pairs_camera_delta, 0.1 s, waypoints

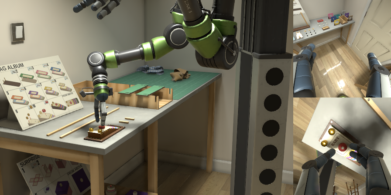R -183 92 1645, -1 97 24, -30 -23 93, 34, tips 0 -25 146, 12 26 147, -12 26 147. L -141 -216 984, -73 64 -23, -47 -22 85, 126, tips 0 75 145, 12 -74 147, -12 -74 147. Base. Camera 547, 0 -97 -24

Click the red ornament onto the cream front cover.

R: position x=+4 y=-21 z=-4 rotation rx=+0.1 ry=+0.1 rz=-0.4 grip=+28 thumb thumb_x=+0 thumb_y=-14 thumb_z=+0 index index_x=+0 index_y=+14 index_z=+0 middle middle_x=+0 middle_y=+15 middle_z=+0 | L: position x=+0 y=+0 z=+0 rotation rx=+0.4 ry=-0.1 rz=-0.4 | base forward=+0 left=+0 turn_left=+0.0
